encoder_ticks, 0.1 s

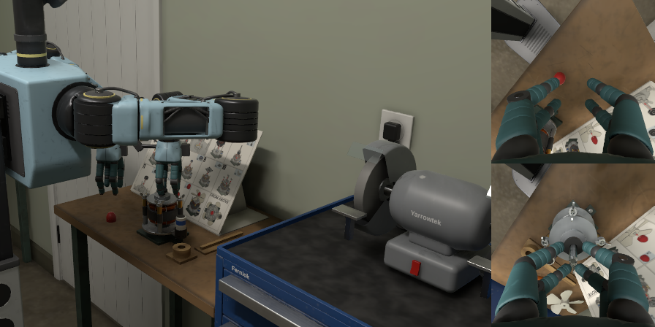R joints 88 32 -97 118 85 -84 41, 367 -59 131, 0 0 -100, 71 71 0, 23, tips 19 -19 131, 19 20 131, -19 10 128, -19 -10 128. L joints 97 49 -116 135 78 -72 -48, 314 140 90, 0 0 -100, 71 71 0, 38, tips 19 27 131, 19 -27 132, -19 -27 132, -19 27 131. Torso joints 731. Base. Camera -509 -1252 705, 66 68 -32, 73 -68 3
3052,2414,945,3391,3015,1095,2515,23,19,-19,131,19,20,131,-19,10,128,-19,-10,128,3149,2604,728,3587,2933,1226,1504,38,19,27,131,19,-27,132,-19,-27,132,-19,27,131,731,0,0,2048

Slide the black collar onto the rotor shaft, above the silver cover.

3054,2416,947,3391,3018,1093,2514,22,19,-20,131,19,21,131,-19,11,128,-19,-11,128,3149,2604,728,3587,2933,1226,1504,38,19,27,131,19,-27,132,-19,-27,132,-19,27,132,731,0,0,2048
